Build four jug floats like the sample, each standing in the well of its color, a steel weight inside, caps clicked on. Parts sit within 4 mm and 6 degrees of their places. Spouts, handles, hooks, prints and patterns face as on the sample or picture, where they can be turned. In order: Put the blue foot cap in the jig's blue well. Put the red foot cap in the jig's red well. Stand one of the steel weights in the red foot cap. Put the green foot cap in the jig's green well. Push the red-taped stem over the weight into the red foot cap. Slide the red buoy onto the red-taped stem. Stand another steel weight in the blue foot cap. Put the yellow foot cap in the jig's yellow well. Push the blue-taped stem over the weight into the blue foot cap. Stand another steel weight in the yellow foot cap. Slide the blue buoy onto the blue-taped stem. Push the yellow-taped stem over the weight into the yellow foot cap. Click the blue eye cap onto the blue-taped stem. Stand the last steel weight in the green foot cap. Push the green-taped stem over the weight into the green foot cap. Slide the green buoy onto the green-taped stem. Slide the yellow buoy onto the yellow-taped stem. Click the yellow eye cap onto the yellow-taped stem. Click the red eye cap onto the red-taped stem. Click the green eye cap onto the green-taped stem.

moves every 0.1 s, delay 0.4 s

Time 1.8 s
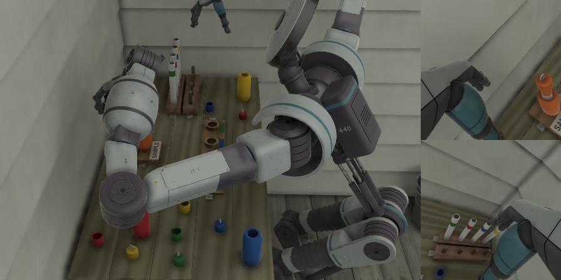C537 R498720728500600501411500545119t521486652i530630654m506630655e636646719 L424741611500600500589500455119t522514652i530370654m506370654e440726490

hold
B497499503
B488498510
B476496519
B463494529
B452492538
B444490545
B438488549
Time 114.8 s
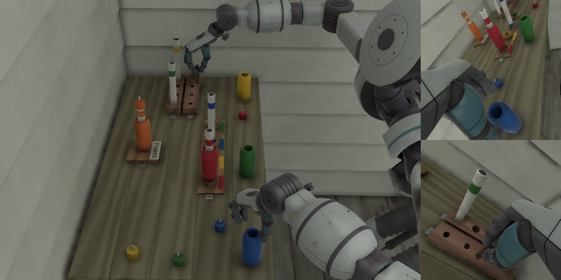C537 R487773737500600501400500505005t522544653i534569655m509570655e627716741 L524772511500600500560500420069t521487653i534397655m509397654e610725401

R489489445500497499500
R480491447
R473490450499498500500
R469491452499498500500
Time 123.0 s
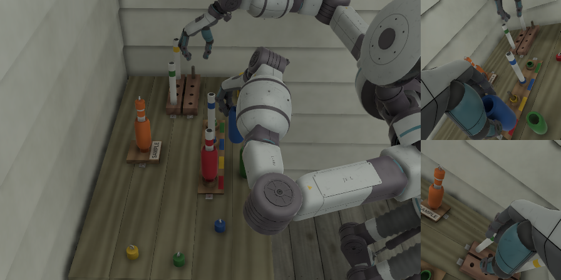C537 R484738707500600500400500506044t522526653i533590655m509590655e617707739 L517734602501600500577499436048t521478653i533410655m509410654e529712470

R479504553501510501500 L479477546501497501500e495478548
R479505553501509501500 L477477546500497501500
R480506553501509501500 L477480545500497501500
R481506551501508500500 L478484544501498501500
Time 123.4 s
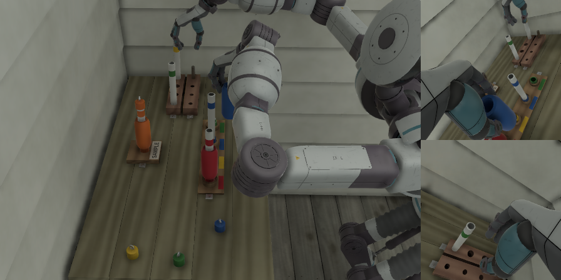C537 R475739729501600500402501520044t522526653i533590655m509590655e613706738 L512724622501600499580499440048t521478653i533410655m509410654e523703492

R483507545501506500500 L480493538501498501500
R485508537502505501500 L483504530
R489508527 L489510519501499501500e500501517
R492507516501502501500 L494512509
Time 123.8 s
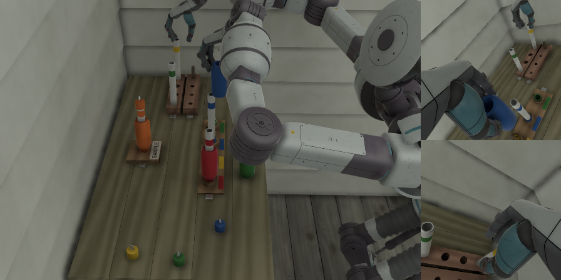C537 R468742752501600500406501533044t522526653i533590655m509590655e606705735 L503715641501600499583499444048t521478653i533410655m509410654e522695513

R496505506 L498508501
R499502501
hold
hold
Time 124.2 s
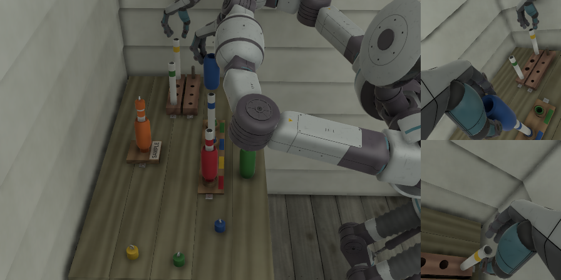C537 R463745766501600500408501538044t522526653i533590655m509590655e598704732 L498717653500600499584499445048t521478653i533410655m509410654e522694526

hold
hold
L500504500
L500509500501500499500
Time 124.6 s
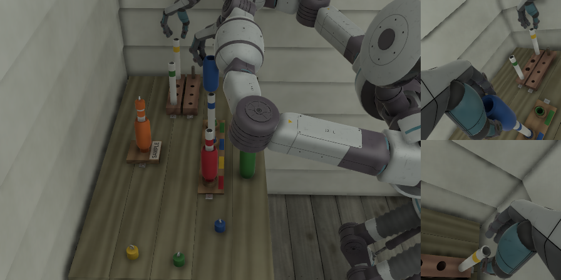C537 R463746767500600501408500539044t522526653i533590655m509590655e597705732 L498718653500600500584500445048t521478653i533410655m509410654e522695526

L500513500
L499513499
L500511500
L500507500
L501506501
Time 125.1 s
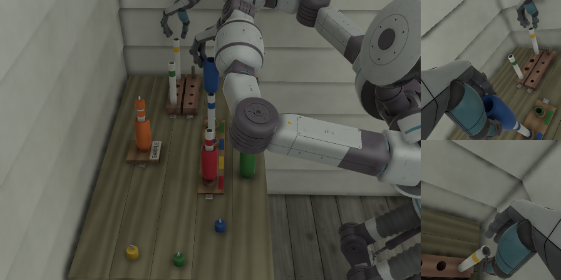C537 R463746767500600501408500539044t522526653i533590655m509590655e597705732 L498721653501600501584500445048t521478653i533410655m509410654e522696526

L501507500
hold
hold
hold
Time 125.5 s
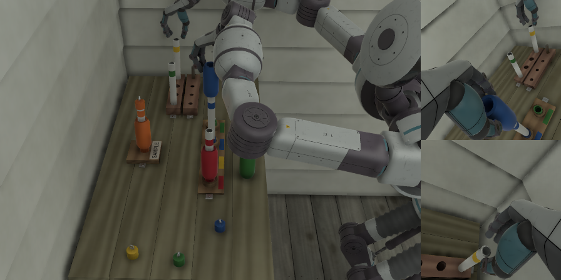C537 R463746767500600501408500539044t522526653i533590655m509590655e597705732 L497725653501600501584500445048t521478653i533410655m509410654e521699525

L500500500
L500501500
L500505500
L500512500
L499523500e498511498
L499533500e498514494
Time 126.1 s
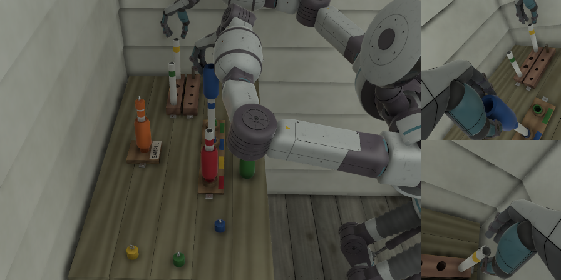C537 R463746767500600501408500539044t522526653i533590655m509590655e597705732 L498726653501600501584500445048t521478653i533410655m509410654e521700525

Re500501500 L500540500
L500543500
L500547500e497528497
L499543500e499520495
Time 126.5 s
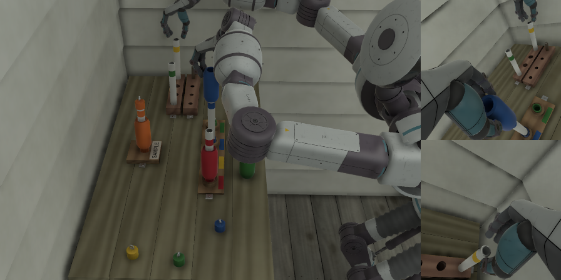C537 R463746767500600501408500539044t522526653i533590655m509590655e597705732 L498731653501600501584500445048t521478653i533410655m509410654e521703524

Re499502501 L500544500e499522496
L501544499e499524497
L501540500e499523498
L499532500e500518498
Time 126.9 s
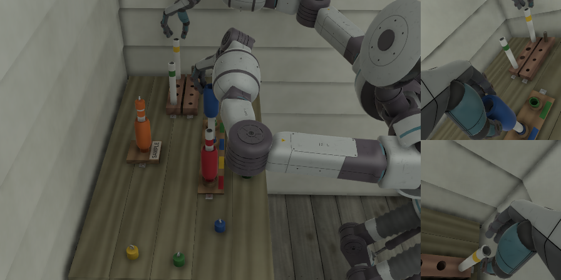C537 R463746767500600501408500539044t522526653i533590655m509590655e597705732 L498749653501600501584500445048t521478653i533410655m509410654e519713523

L500522500e501512499
L501514500
L501506500
hold
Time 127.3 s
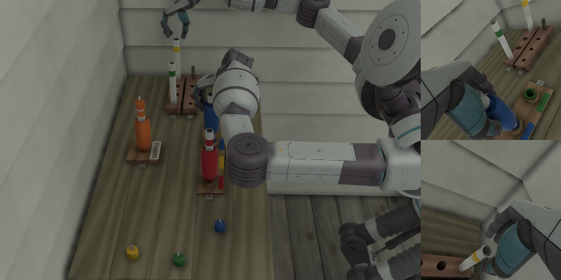C537 R463746767500600501408500539044t522526653i533590655m509590655e597706732 L498766653501600501584500445048t521478653i533410655m509410654e519722521

L499501500
hold
R500501500t500504500i500497500m500498500 Lt500490499i500506499m500505499
R500507500t500507500i500493500m500494500 L500500500t500497500i500502500m500502500
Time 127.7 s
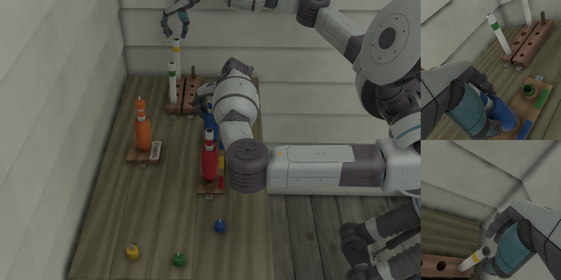C537 R463746767500600501408500539044t522526653i533590655m509590655e597705732 L498773653501600501584500445048t521478653i533410655m509410654e519726521

R500516500 Lt500501500i500499500m500499500
R499530501t500505500i500493500m500494500
R500541501t500504500i500493500m500494500 Li500499500m500499500
R500547501t500504500i500493500m500494500 Lt500501500i500499500m500499500
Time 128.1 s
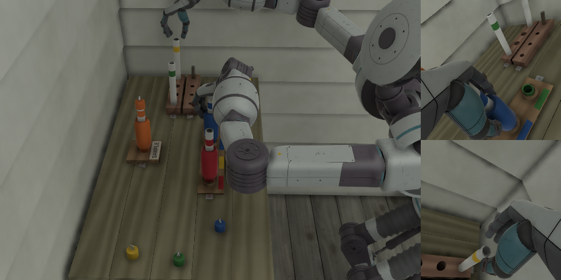C537 R463746767500600501408500539042t522527653i533589655m509590655e597705732 L498773653501600501584500445048t521479653i534410655m509410654e519726521

R500545500t499504500i500493500m500494500 Lt500503500i500497500m500497500
R500535499t499505500i500493500m500494500 Lt501506500i500491500m500492500
R500524499t500501499i500498499m500499499 Lt501508500i500489500m500490500
R500514500t501510497i499496498m500497498e499506501 Lt501505500i500492500m500492500
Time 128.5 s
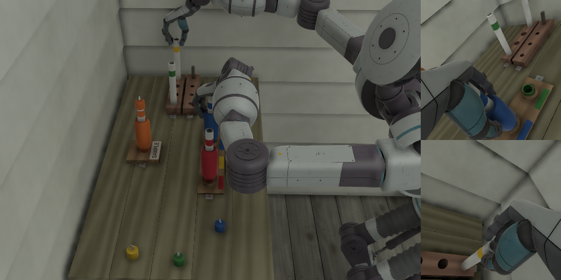C537 R463757767501600501408500539027t522534653i533580655m509582655e598708733 L498773653501600501584500445051t520481653i534409655m509409654e519726521

Rt502519494i498492497m500494497e499506500 Lt500501500
Rt503525492i498489496m499490497
R500510502500500499500t502523493i498488496
L499502501
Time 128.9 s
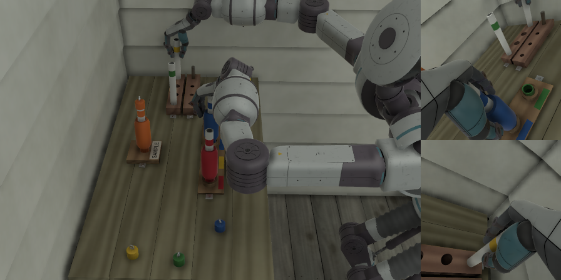C537 R463769767500600501408499539018t521536654i534573655m509576654e599712733 L498773653501600501584500445065t521486653i534400655m509401654e519726521

Ri498489496
hold
hold
L498502502
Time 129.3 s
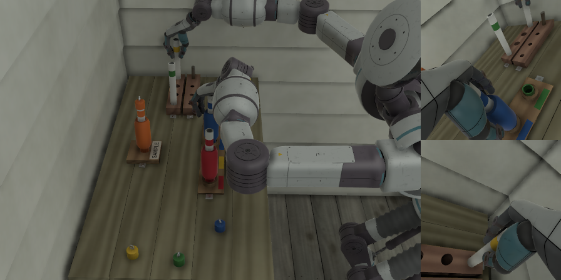C537 R462770767499600501408499539015t521539652i534573654m508576653e599713733 L498773653501600501584500445069t521487653i534397655m509397654e519726521

hold
L498503502
L498502502
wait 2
R501504502 L499496501
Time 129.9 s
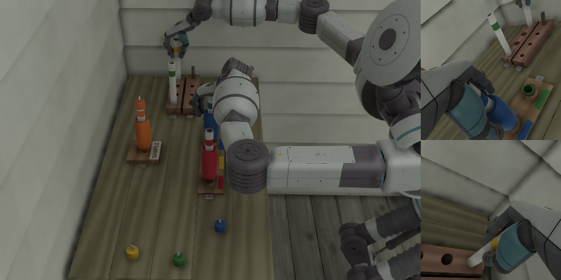C537 R463770767499600501408499539015t521539652i534573654m508576653e599713733 L498773653501600501584500445069t521487653i534397655m509397654e519726521

R500496502 L499488501
R500482501 L499476501e500484501
R499467498 L500465501e500477502
R496457488500499500500 L501452500e500473503
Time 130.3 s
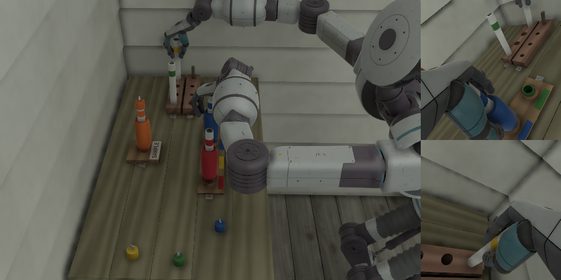C537 R463770767500600501408499539015t521539652i534573654m508576653e599713733 L498773653501600501584500445069t521487653i534397655m509397654e519726521

R491459477 L502447498e501472503
R484465464500498500500 L500450496500498499500e502471500
R479471456500497500500 L499457491500496499500
R477478451500497499500e480489487 L501469477500493500500
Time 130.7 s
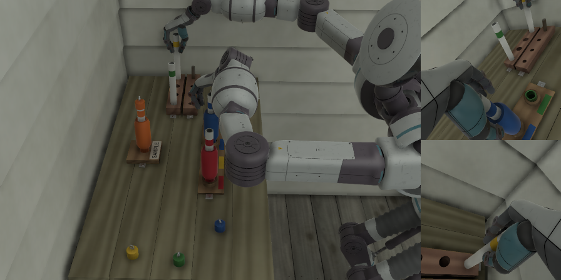C537 R462762767500600501408500539016t521539653i534573654m508576654e599710733 L497762654501600501584500445069t521487653i534397655m509397654e519720522

R476479449500497499500m500489495e478491486 L502476463500491500500e502485472
R477482447500497500500 L503487451500489500500
R477481446500497501500 L504491446499487500500
R482487446500496500500 L505500443499485499500
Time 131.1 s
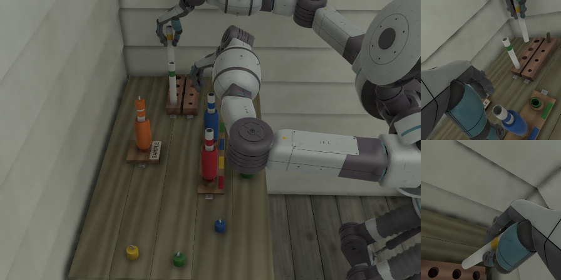C537 R455748752500600501407500536016t521539653i534573654m508576654e594705730 L498742651501600501586499448069t521487653i534397655m509397654e520709522

R483487446500496500500 L504500444499484499500e507495458
R486488445500496500500 L504502444499484500500
R490489443499496500500e486494488 L504501444498484500500
R496491442499496500500e488494490 L504501443498484499500
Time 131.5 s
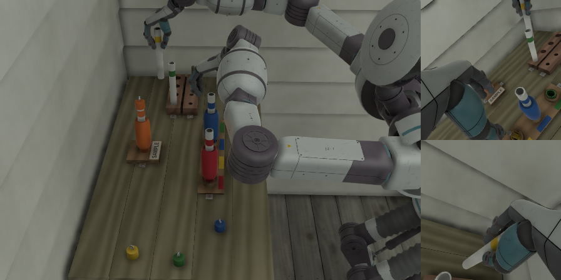C537 R445740730500600501405500532016t521539653i534573654m508576654e585700725 L498737631501600501593500463069t521487653i534397655m509397654e520706508

R501494441500496500500e491495492 L504502443499484499500
R506495442500496500500 L504508445499485500500e514499461
R511497442500496500500 L504516447499487500500e518491458
R517499444499496500500 L504525450499489499500e519495460
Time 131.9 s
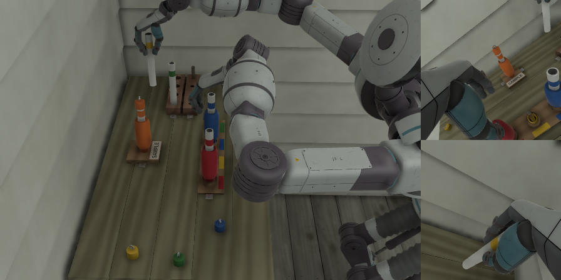C537 R439736707500600501404500526016t521539653i534573654m508576654e578696719 L499737607500600501599500486069t521487653i534397655m509397654e523705491

R522500447499496500500 L504531453499491499500e518508460
R527499449499496500500 L503537457e517520464
R531500451500496499500 L502541461499498500500e518524464
R536500454500496499500 L503544464e519524466
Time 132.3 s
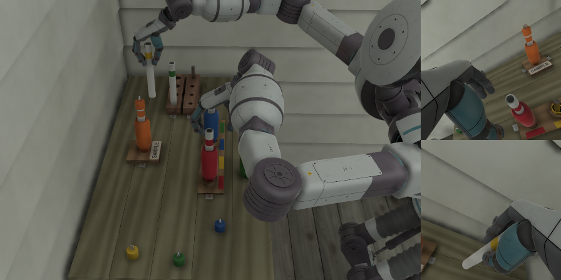C537 R441734683499600501402499521016t521539653i534573654m508576654e575694717 L500741585500600501600500506069t521487653i534397655m509397654e529704473

R540500456499496499500 L503545466e520524468
R543499460499496499500t504523492 L503546468e521524469
R545499463499496499500 L503546469
R546500465500497499500 L503546470e522531475
